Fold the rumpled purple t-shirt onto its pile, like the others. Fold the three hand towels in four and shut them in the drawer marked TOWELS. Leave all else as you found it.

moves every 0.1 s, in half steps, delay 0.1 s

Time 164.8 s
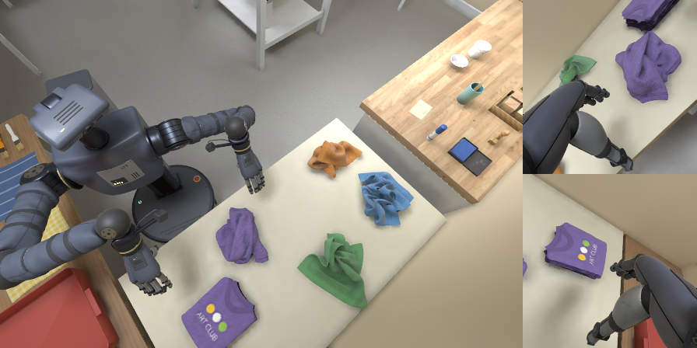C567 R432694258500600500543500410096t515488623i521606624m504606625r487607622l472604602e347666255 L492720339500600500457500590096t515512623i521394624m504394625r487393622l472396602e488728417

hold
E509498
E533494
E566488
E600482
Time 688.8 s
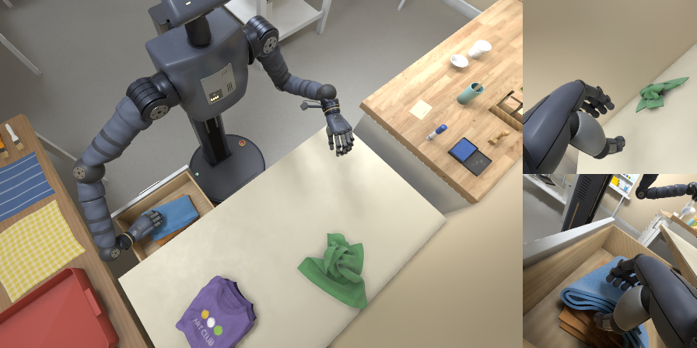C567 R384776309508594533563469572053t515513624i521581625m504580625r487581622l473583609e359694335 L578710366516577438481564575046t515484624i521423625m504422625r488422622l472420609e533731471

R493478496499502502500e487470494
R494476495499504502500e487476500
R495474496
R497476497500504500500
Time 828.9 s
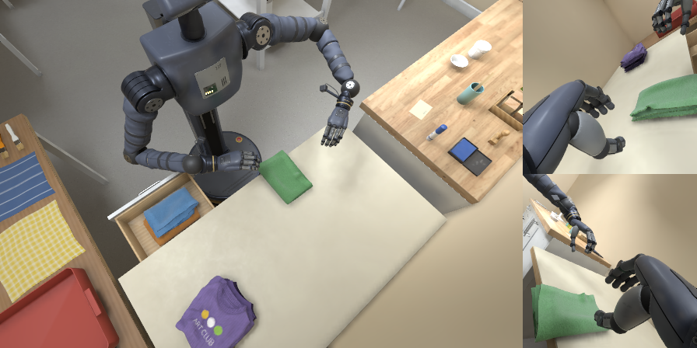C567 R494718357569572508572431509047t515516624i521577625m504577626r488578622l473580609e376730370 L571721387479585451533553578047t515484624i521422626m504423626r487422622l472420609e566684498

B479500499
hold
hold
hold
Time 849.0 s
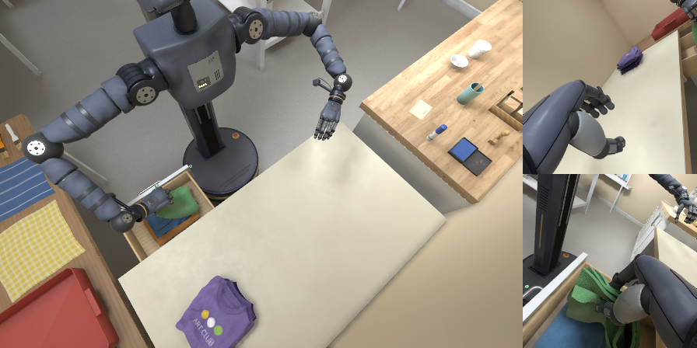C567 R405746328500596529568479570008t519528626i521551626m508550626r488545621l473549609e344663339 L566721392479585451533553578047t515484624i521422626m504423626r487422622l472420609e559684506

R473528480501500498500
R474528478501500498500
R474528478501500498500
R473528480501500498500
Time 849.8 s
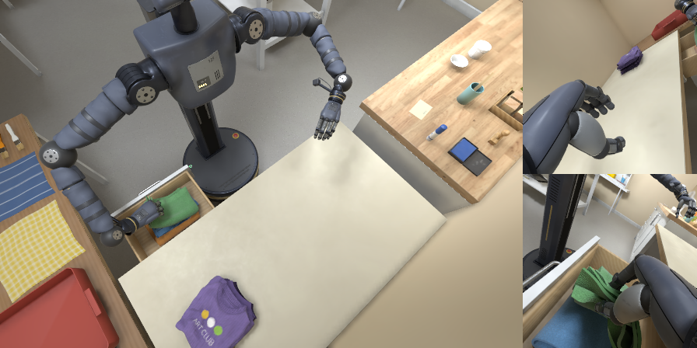C567 R394758319503595531568475569008t519528626i521551626m508550626r488545621l473549609e346676340 L566721392479585451533553578047t515484624i521422626m504423626r487422622l472420609e559684506

R475530480501500498500
R477530481503502497500
R480530483
R482528485501502498500
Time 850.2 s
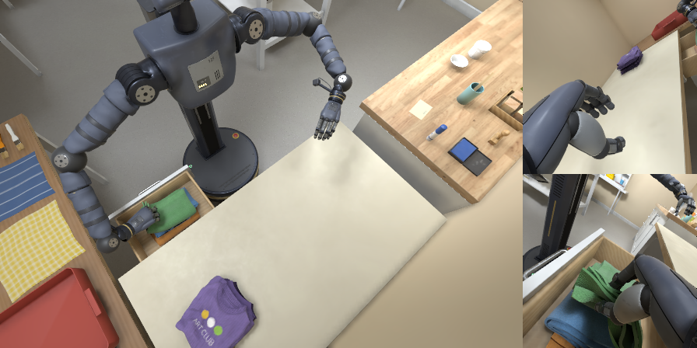C567 R388765314506594533567472568008t519528626i521551626m508550626r488545621l473549609e349684340 L566721392479585451533553578047t515484624i521422626m504423626r487422622l472420609e559684506

R486520489
R491514492
R494508495500500500500
hold
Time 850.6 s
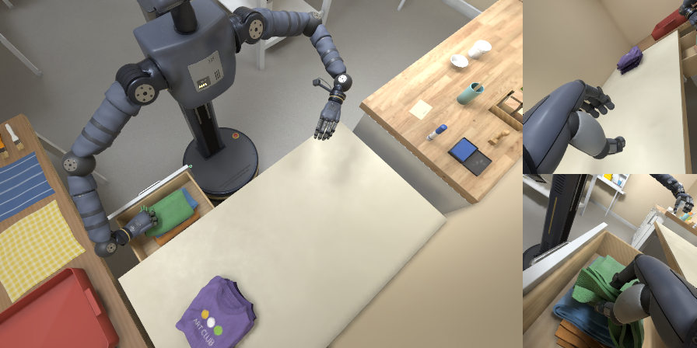C567 R385769312507594533568471568008t519528626i521551626m508550626r488545621l473549609e353690339 L566721392479585451533553578047t515484624i521422626m504423626r487422622l472420609e559684506

hold
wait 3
Rt501541482i498479490m497489494r500499499l499501501
Rt498525491i500497498m496501498r498511501l497511502
Rt496499498i501517501m497519501r499527502l497524502
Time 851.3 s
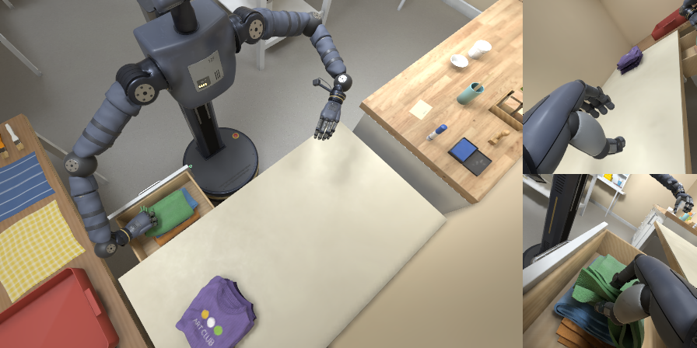C567 R385770312507594534568471568008t519528626i521552626m509550626r488546621l472550610e353690339 L566721392479585451533553578047t515484624i521422626m504423626r487422622l472420609e559684506

Rt496485499i501524500m497525500r500528501l501529499
Rt496481500i499525498m498521499
Rt498484499i499518497m498516498r501509499l502510498
Rt500495500i499507499m499507499r500507499l501505499
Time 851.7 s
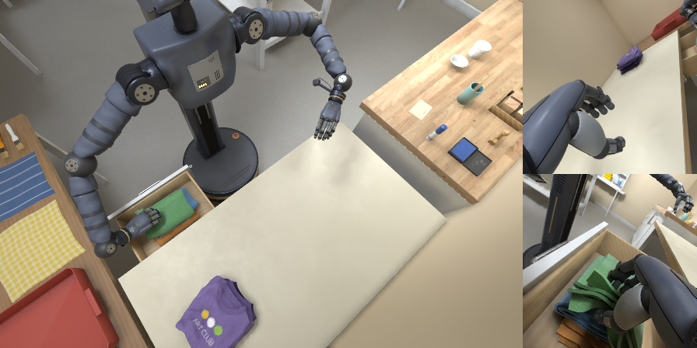C567 R385770312507594533568471567048t515514625i521578626m505576626r488575623l472580610e353690339 L566721392479585451533553578047t515484624i521422626m504423626r487422622l472420609e559684506

Rt500501500i500500501
Ri500498501
hold
hold
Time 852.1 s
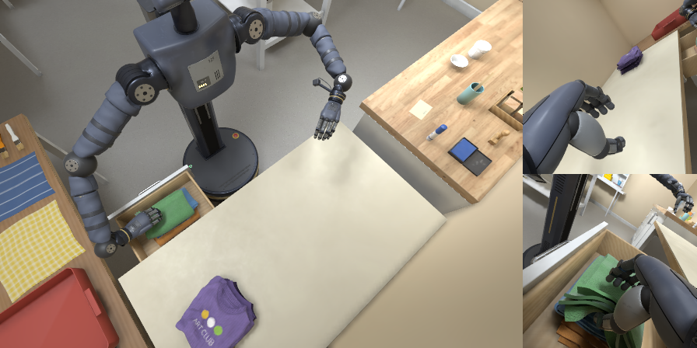C567 R385770312507594533568471567053t515513624i521581626m504581625r488581622l472583609e353690339 L566721392479585451533553578047t515484624i521422626m504423626r487422622l472420609e559684506

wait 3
R498498499
R491498495
R485494490
R485488487
R485480487
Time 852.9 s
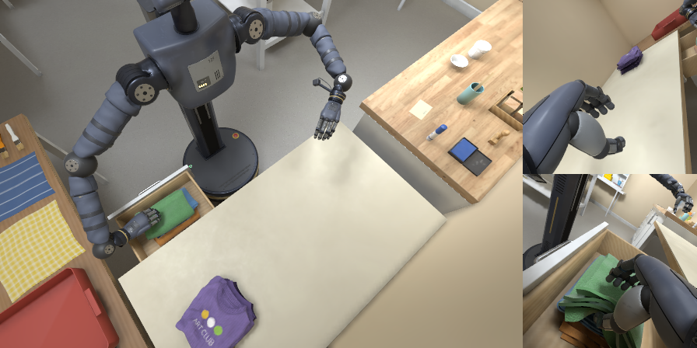C567 R383769311507594533568471567052t515513624i521581626m504581625r488581622l472583609e354690339 L566721392479585451533553578047t515484624i521422626m504423626r487422622l472420609e559684506

R486474489
R491472492
R495472496
R494470498
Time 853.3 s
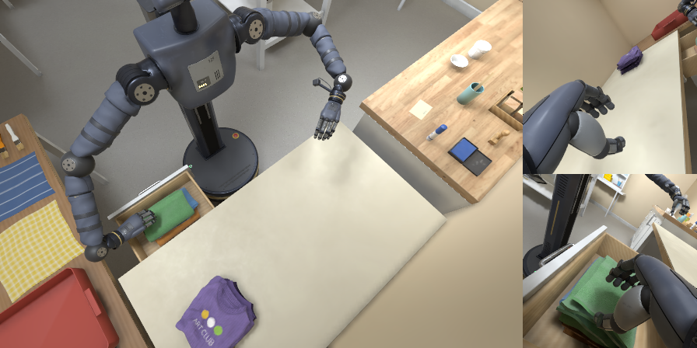C567 R381764308507594533568471568052t515513624i521581626m504581625r487581622l472583609e353687338 L566721392479585451533553578047t515484624i521422626m504423626r487422622l472420609e559684506

R497468497
R498468499500502500500
R499470502
R499468502498502499500
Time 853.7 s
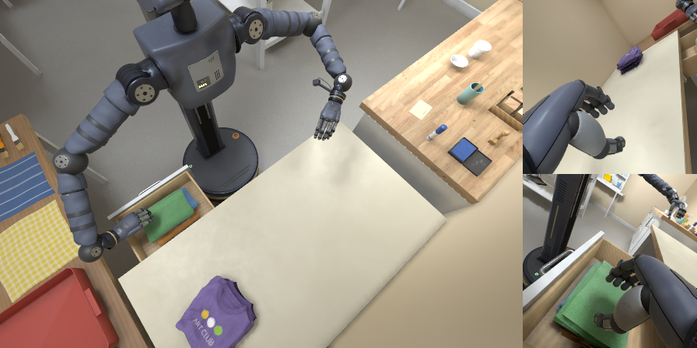C567 R380757308507594533568471567052t515514624i521581626m504581625r487581622l472583609e350682338 L566721392479585451533553578047t515484624i521422626m504423626r487422622l472420609e559684506

R500468503496502499500
R501468506496502499500
R499470507496504499500
R501472508
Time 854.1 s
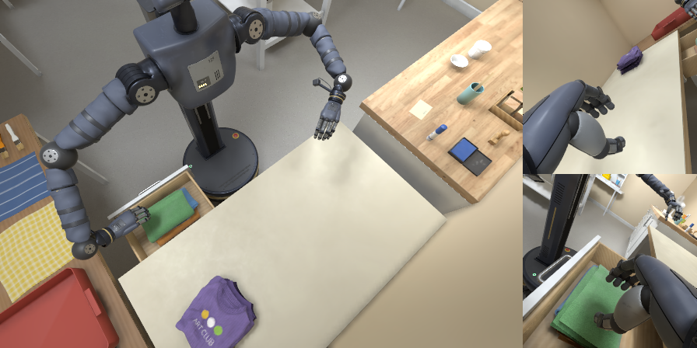C567 R380751308508595531569472567052t515514624i521581626m504581625r487581622l472583609e346674339 L566721392479585451533553578047t515484624i521422626m504423626r487422622l472420609e559684506

R502474507497502500500
R502478507496502499500
R501482506
R501488506
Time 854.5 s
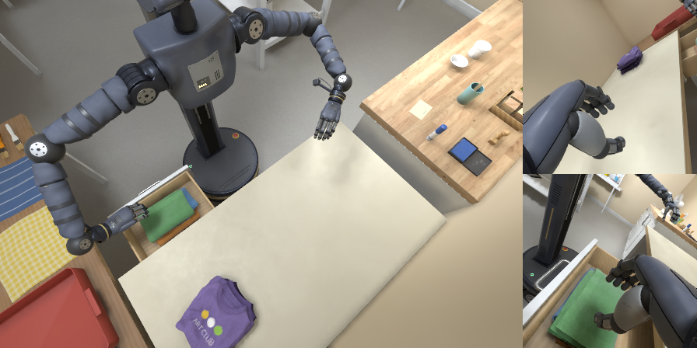C567 R380745310509596528570474566052t515514624i521581626m504581625r487581622l472583609e344663339 L566721392479585451533553578047t515484624i521422626m504423626r487422622l472420609e559684506

R500494503500502500500
hold
hold
hold
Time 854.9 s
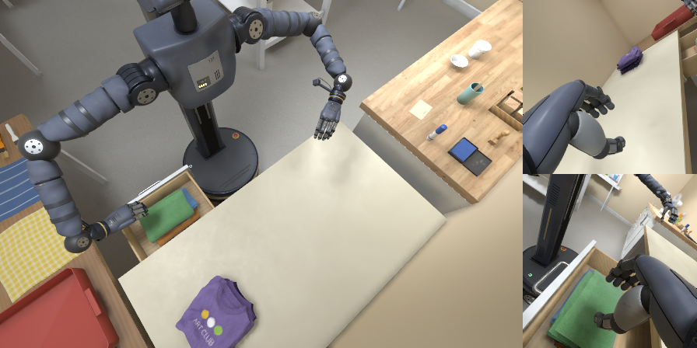C567 R380743310509596527571474566052t515514624i521581626m504581625r487581622l472583609e344659339 L566721392479585451533553578047t515484624i521422626m504423626r487422622l472420609e559684506

R502502501
R509504502503498497500
R521506507502498494500
R532510511503500490500
R541514516505500488500
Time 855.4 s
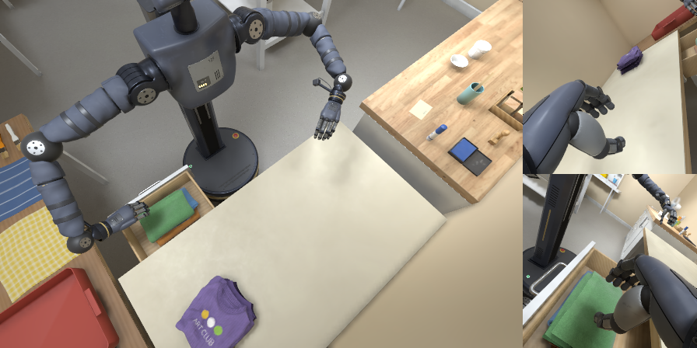C567 R383744311511595528570472566052t515514624i521581626m504581625r487581622l472583609e344662339 L566721392479585451533553578047t515484624i521422626m504423626r487422622l472420609e559684506

R550516521506498484500
R557514522507498482500e500554513
R562512525508500478500e498566522
R560512528509504476500e497568529
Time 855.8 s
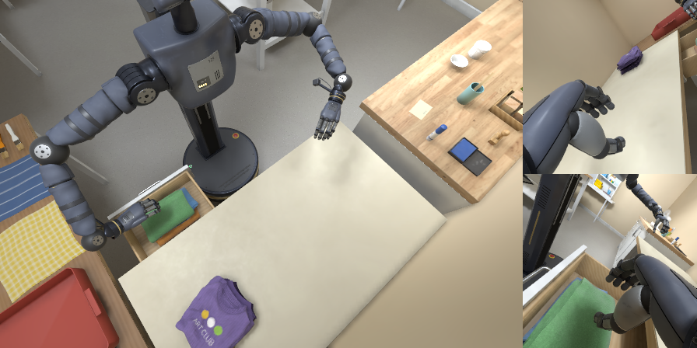C567 R394747315521592532565462565052t515514624i521581626m504581625r487581622l472583609e344670340 L566721392479585451533553578047t515484624i521422626m504423626r487422622l472420609e559684506

R558506530508506475500e497568532
R554502529506508474500e497572541
R547498528506512474500e498574550
R534496525508516475500e497572560
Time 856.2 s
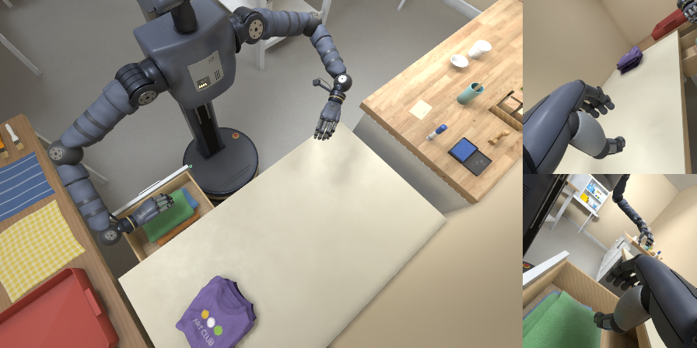C567 R407748321539585536559447560052t515514624i521581626m504581625r487581622l472583609e344686347 L566721392479585451533553578047t515484624i521422626m504423626r487422622l472420609e559684506

R521494522506520477500e498570568
R506492521505522478500e497566578
R489490520502526481500e498560587
R473490520504530485500e498552594
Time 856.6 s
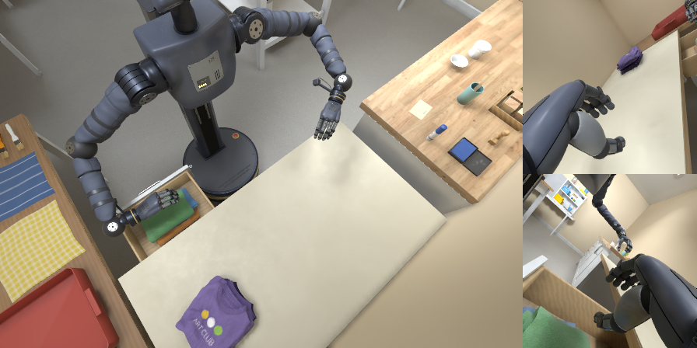C567 R413747326558574533556434550052t515514624i521581626m504581625r487581622l472583609e343701362 L566721392479585451533553578047t515484624i521422626m504423626r487422622l472420609e559684506

R458492520505532488500e499542598
R445494519504534493500e502534601
R434494523503536497500e504526602
R426494530503536500500e507516602
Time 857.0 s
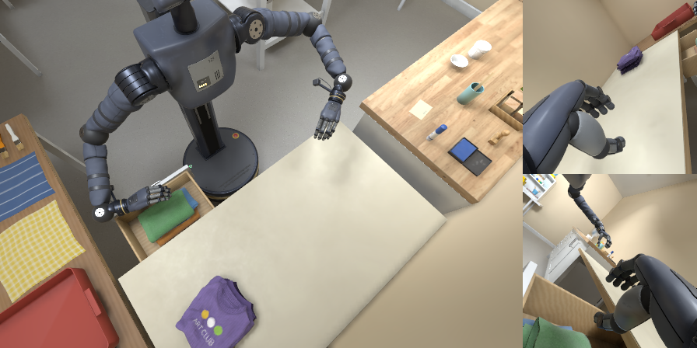C567 R404745330571568519561428534052t515514624i521581626m504581625r487581622l472583609e343710383 L566721392479585451533553578047t515484624i521422626m504423626r487422622l472420609e559684506

R421496533503536503500e508508597
R420496537505534507500e510502591
R422494542505532509500e512498585
R426492543505530509500e512492577
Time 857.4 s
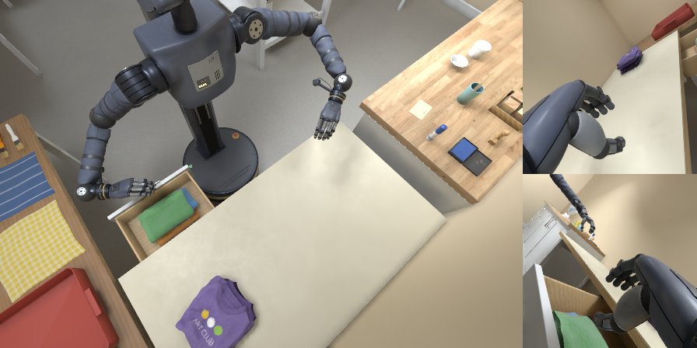C567 R387744336572569501569429514052t515514624i521581626m504581625r487581622l472583609e345712404 L566721392479585451533553578047t515484624i521422626m504423626r487422622l472420609e559684506

R432492542505526509500e512490567
R440492538502522510500e513490557
R451492535504518508500e510490547
R461492528505514507500e509490536
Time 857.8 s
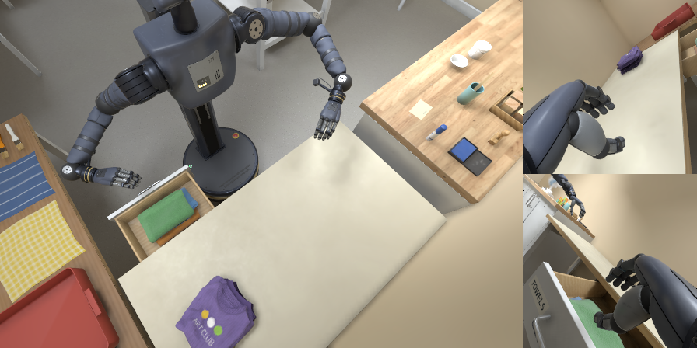C567 R372742345565575488575434497052t515514624i521581626m504581625r487581622l472583609e347711419 L566721392479585451533553578047t515484624i521422626m504423626r487422622l472420609e559684506

R473494520503510505500
R485498511500506503500
hold
hold
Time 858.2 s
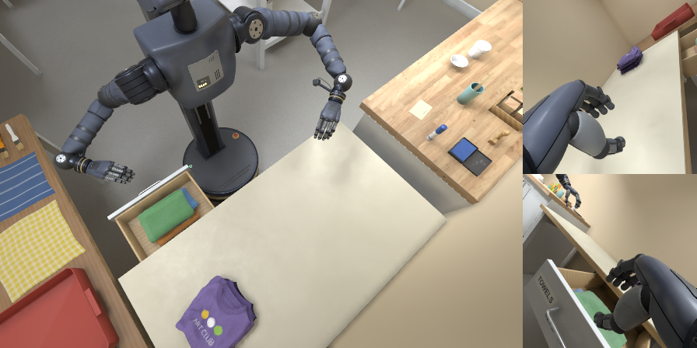C567 R366741349561577484577437489052t515514624i521581626m504581625r487581622l472583609e349709425 L566721392479585451533553578047t515484624i521422626m504423626r487422622l472420609e559684506

hold
R496504507500504497500t500505500i500495500m500495500r500495500l500495500
R493510518498512493500
R492516525496516489500m500496500
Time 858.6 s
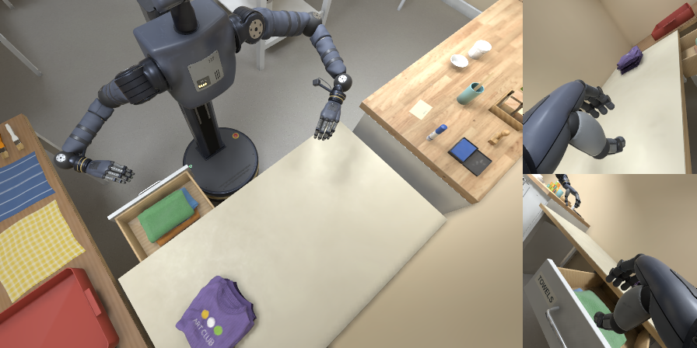C567 R365741350562577484576436489050t515515624i521579626m504580625r487580622l472582609e349709426 L566721392479585451533553578047t515484624i521422626m504423626r487422622l472420609e559684506

R494520526496520486500t501508499i500496499
R494524526496522486500t500499500i500499500m500501500r500499500
R497528523494520485500t500499500m500499500
R499530520494520485500
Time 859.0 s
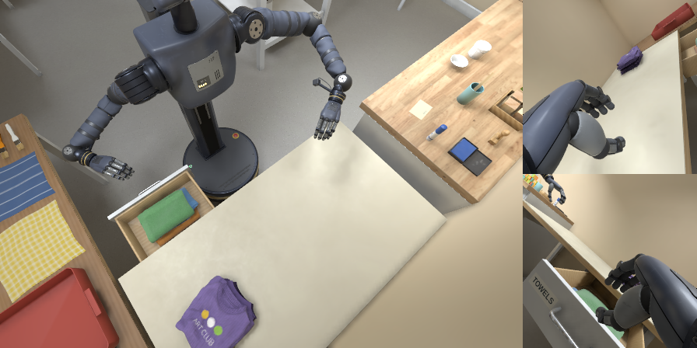C567 R364745355565570472568429480039t515521624i521574625m504576625r488576622l472578609e357712432 L566721392479585451533553578047t515484624i521422626m504423626r487422622l472420609e559684506

R500532518496522486500m500499500
R502532517496522486500
R503532515496520486500
R505536512496520486500e524510512
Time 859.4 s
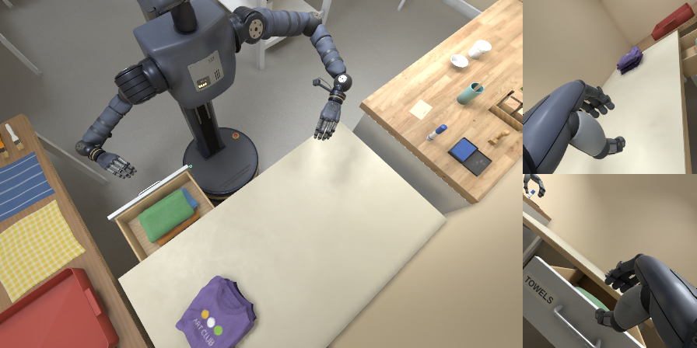C567 R364751359567562459556421473041t515519624i521575626m504575625r488576622l472578609e365716436 L566721392479585451533553578047t515484624i521422626m504423626r487422622l472420609e559684506

R505538509496520486500e515502513
R507540511493520486500e514502509
R509542508492520488500e514506501
R513548503490520487500e514512493
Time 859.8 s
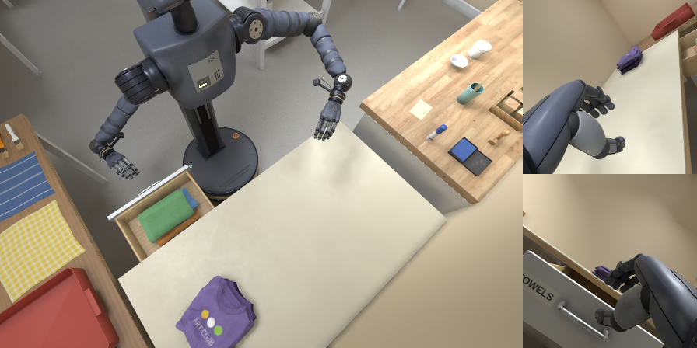C567 R365759361566552446542415469041t515519624i521575626m504575625r488576622l472578609e369717438 L566721392479585451533553578047t515484624i521422626m504423626r487422622l472420609e559684506

R517552501490520487500e514516486
R519550495490520487500e514520480
R520546491490518487500e510520475
R524540481494512492500e503518474
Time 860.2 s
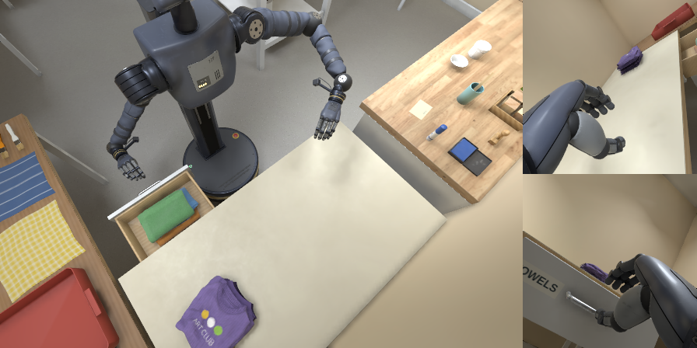C567 R369771360561540432527408471041t515519624i521575626m504575625r488576622l472578609e373722434 L566721392479585451533553578047t515484624i521422626m504423626r487422622l472420609e559684506

R526532472495506496500e505518475
R527524468
R527516468
R522508474
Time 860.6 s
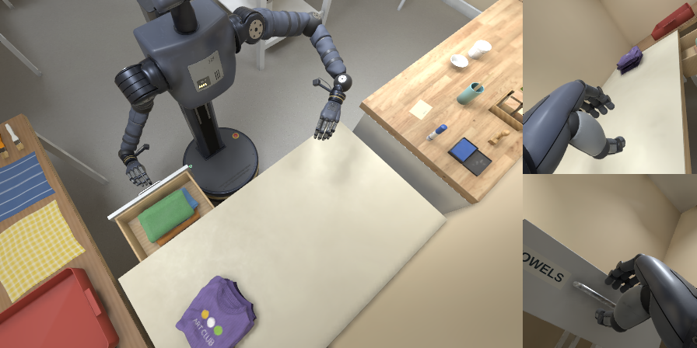C567 R374776355559535428523407473041t515519624i521575626m504575625r488576622l472578609e374725429 L566721392479585451533553578047t515484624i521422626m504423626r487422622l472420609e559684506

R515504482
R508502491
hold
hold
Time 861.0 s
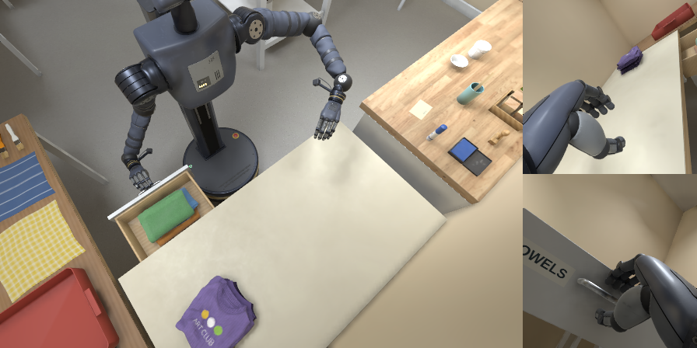C567 R377778350559536428523407472041t515519624i521575626m504575625r488576622l472578609e375727428 L566721392479585451533553578047t515484624i521422626m504423626r487422622l472420609e559684506

Rt500504500i500495500m500497500r500496500l500495500
Rm500496500r500495500l500494500
Rt500504500i500494500m500496500r500495500l500494500
Rt500504500i500494500m500496500r500495500l500494500
Rt500504500i500494500m500496500r500495500l500495500
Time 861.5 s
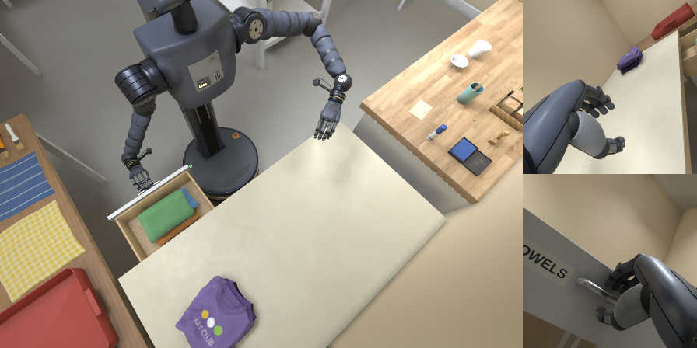C567 R377778351559536428523407472033t515522624i521570626m504572625r488571622l472573609e375727428 L566721392479585451533553578047t515484624i521422626m504423626r487422622l472420609e559684506

Rt500504500i500494500m500496500r500495500l500495500
Rt500504500i500494500m500496500r500495500l500495500
Rt500504500i500494500m500496500r500495500l500495500
Rt500504500i500494500m500496500r500495500l500495500
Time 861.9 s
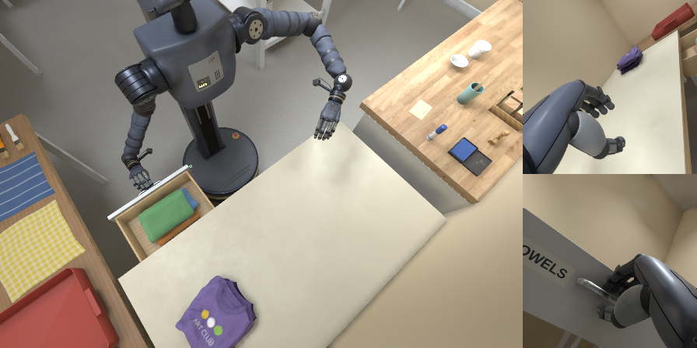C567 R377778351559536428523407472023t515527624i521562626m504567625r488565622l472566609e375727428 L566721392479585451533553578047t515484624i521422626m504423626r487422622l472420609e559684506

Rt500504500i500494500m500496500r500495500l500495500
Rt500504500i500494499m500496500r500495500l501495500
Rt500505500i500494499m500496500r500494500l501495500
Rt499505500m500496500r500494500l500495500
